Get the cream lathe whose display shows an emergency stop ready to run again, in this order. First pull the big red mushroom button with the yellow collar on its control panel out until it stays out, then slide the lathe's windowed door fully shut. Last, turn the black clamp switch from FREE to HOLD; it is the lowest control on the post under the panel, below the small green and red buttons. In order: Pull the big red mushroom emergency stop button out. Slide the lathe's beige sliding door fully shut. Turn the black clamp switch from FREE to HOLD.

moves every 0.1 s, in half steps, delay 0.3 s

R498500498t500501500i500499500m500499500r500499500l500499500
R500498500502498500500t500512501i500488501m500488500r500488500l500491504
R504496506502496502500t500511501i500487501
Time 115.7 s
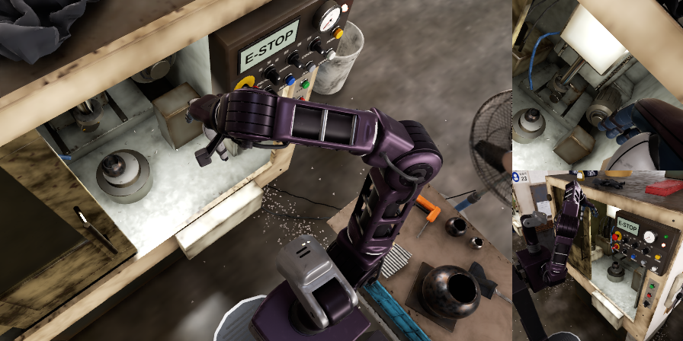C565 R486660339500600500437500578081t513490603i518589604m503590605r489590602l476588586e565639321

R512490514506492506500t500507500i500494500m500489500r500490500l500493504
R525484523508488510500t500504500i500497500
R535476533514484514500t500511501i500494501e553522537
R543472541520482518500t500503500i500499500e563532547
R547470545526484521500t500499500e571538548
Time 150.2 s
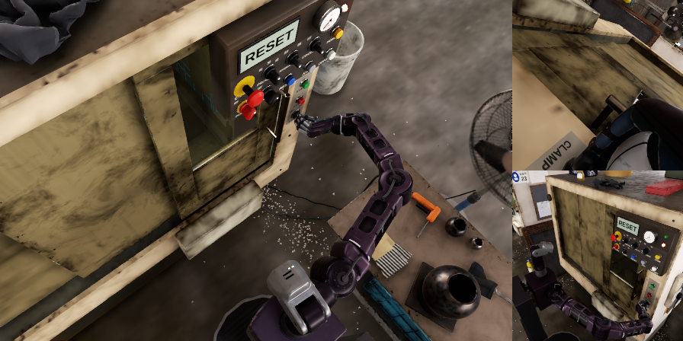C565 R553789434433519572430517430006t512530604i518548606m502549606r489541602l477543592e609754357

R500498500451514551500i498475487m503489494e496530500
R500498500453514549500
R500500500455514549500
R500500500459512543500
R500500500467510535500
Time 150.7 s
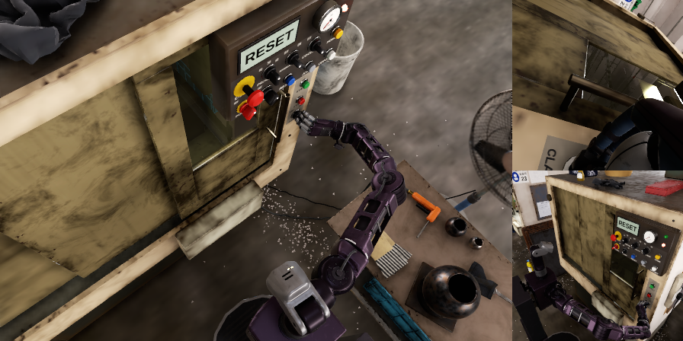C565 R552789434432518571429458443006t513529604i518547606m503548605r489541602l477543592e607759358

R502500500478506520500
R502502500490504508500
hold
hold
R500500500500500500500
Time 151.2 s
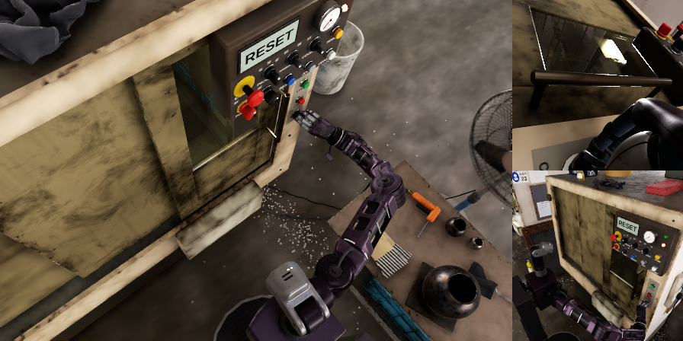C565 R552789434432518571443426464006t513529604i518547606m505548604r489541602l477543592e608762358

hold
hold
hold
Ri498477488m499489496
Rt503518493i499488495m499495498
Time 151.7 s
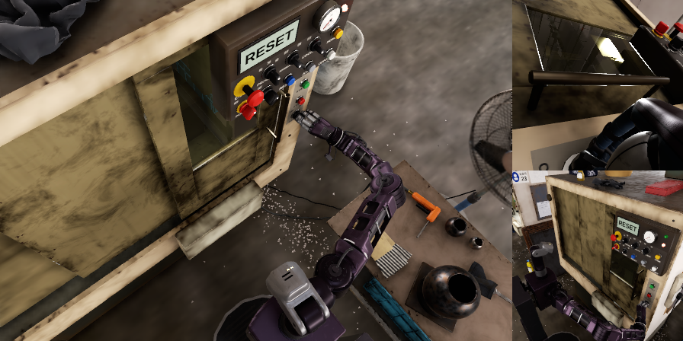C565 R552789434432517571444425464006t513529604i518547606m504549605r489541602l477543592e608763358

R502500500t500499500i499500500m501500500
R502500500500502496500t500498500i499502500m501502500r500503500l500503500
Rt500496500i500504500m501504500r500505500l500505500
Rt500490500i500512499m500510500r499518500l500516500
Rt500480500i500523498m499523500r500527500l499523501
Rt500477500i500526498m499527499r500529500l500527499
Rt500484500i500516499m499516500r501519499
Ri500506500m499505500l502508498
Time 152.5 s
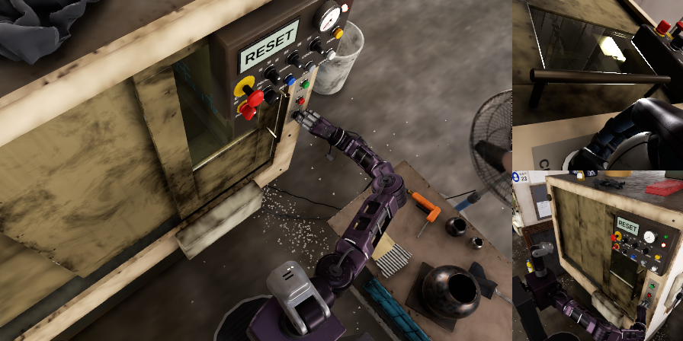C565 R553789434433518572443426465023t513521605i518557606m505557605r488552603l476553592e608762357

Rl501503499
Rr500501500
Ri500499500
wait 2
R502498494
R508496488l500501500
R519494476
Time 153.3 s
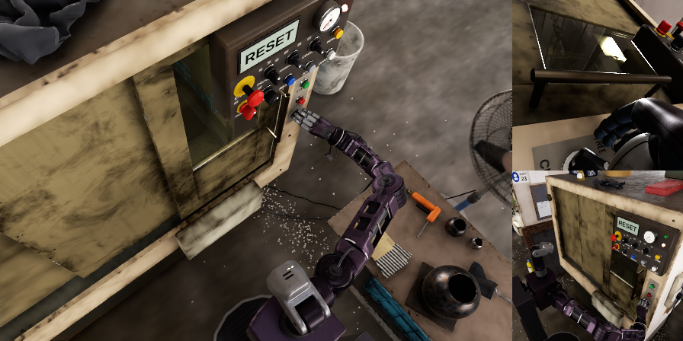C565 R553789434433518572442426465063t513502605i518577605m504577605r489577602l477577591e609762357

R531492459l500501500
R545492443
R554494429
R554500427
R547504433
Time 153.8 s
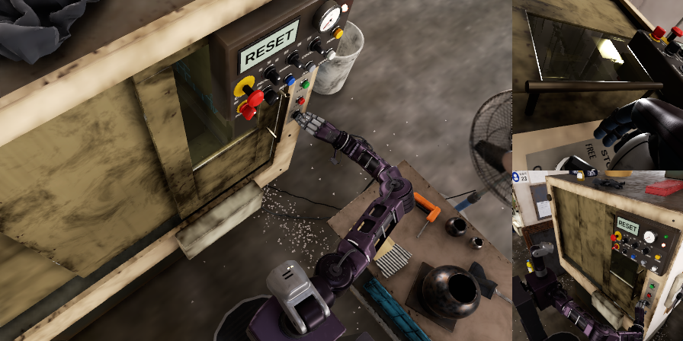C565 R557788429433518572442426465063t513502605i518576605m504577605r489577602l477578591e613761353

R533506451
R519506468
R510502484
R502500492
hold
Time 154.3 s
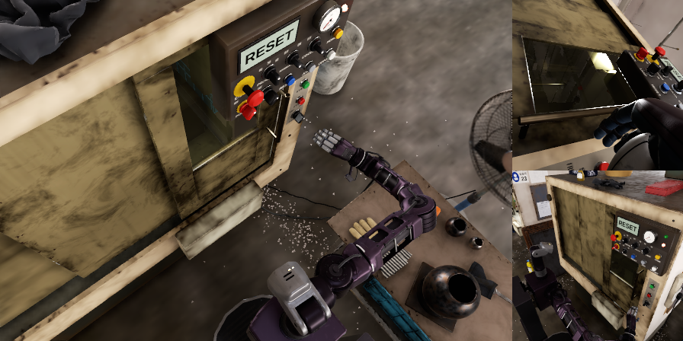C565 R569789413433518572442426465063t513502605i518576605m504577605r489577602l477578591e626758339

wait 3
R496500500
hold
hold
R498500500
hold
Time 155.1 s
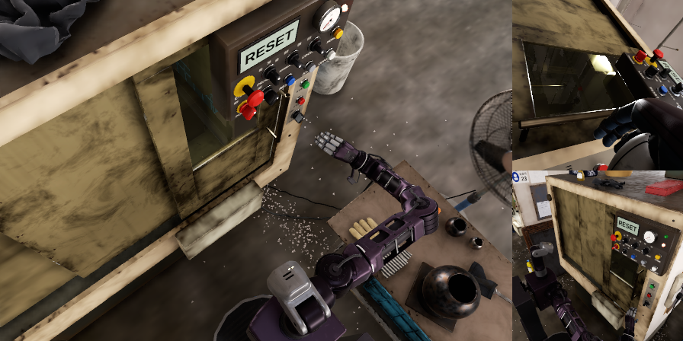C565 R570789412433518572442426465063t513502605i518576605m504577605r489577602l477578591e626758339

hold
hold
hold
hold
hold
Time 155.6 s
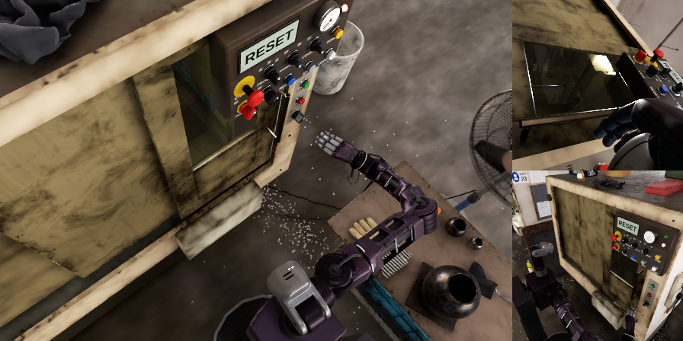C565 R570789413433518572442426465063t513502605i518576605m504577605r489577602l477578591e626758339

hold
hold
hold
hold
hold
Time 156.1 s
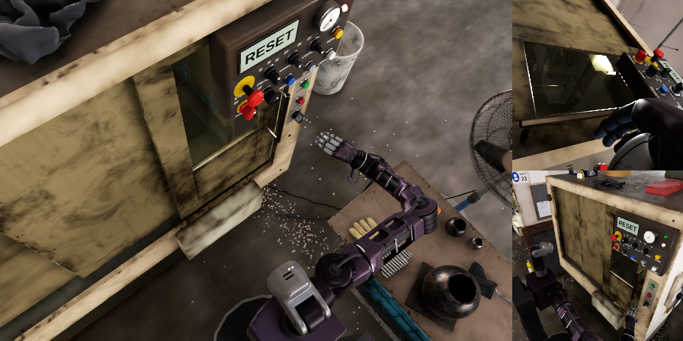C565 R570789413433518572442426465063t513502605i518576605m504577605r489577602l477578591e626758339

done
